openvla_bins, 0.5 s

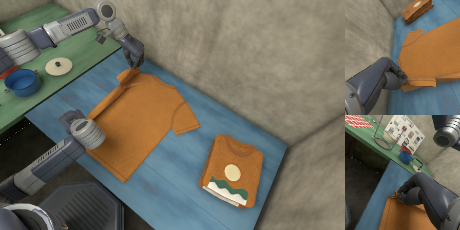R -381 58 747, -27 36 89, -69 -72 9, 0, tips 14 40 124, 22 51 126, 2 49 125, -13 47 122, -28 49 109. L -171 -216 857, -17 51 84, -95 -31 0, 0, tips 14 -39 125, 21 -51 126, 4 -51 125, -12 -47 122, -27 -49 109. Base. Camera 1531, 11 -53 -84

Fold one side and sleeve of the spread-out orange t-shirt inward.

134 133 127 141 116 135 0 128 128 128 128 128 128 128 128 128 128 128 128 128 128 128 149 145 125 147 128 153 0 128 128 128 128 128 128 128 128 128 128 128 128 128 128 128 128 128 128
